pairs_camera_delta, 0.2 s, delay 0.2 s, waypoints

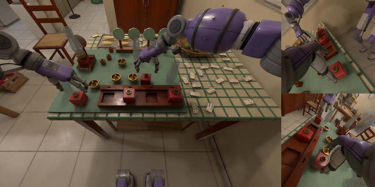R 33 -120 526, 0 58 82, -99 -11 8, 77, tips 15 0 124, 23 93 126, 7 93 126, -10 40 66. L -297 -20 451, 0 54 84, -100 1 -1, 92, tips 15 7 125, 24 -100 126, 7 -100 125, -10 -40 66. Base. Head 0 56. Camera 485, 0 -57 -82

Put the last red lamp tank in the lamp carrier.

R: position x=-4 y=+7 z=+18 rotation rx=+0.4 ry=-0.1 rz=+0.1 thumb thumb_x=+0 thumb_y=+0 thumb_z=+0 index index_x=+0 index_y=+0 index_z=+0 middle middle_x=+0 middle_y=+0 middle_z=+0 ring ring_x=+0 ring_y=+0 ring_z=+0 | L: position x=-12 y=+13 z=+18 rotation rx=-1.2 ry=+0.3 rz=+0.4 grip=-1 thumb thumb_x=+0 thumb_y=+0 thumb_z=+0 index index_x=+0 index_y=+1 index_z=+0 middle middle_x=+0 middle_y=+0 middle_z=+0 ring ring_x=+0 ring_y=+0 ring_z=-2 | base forward=+0 left=+0 turn_left=+0.0 | head pan=+0.0 tilt=-0.1
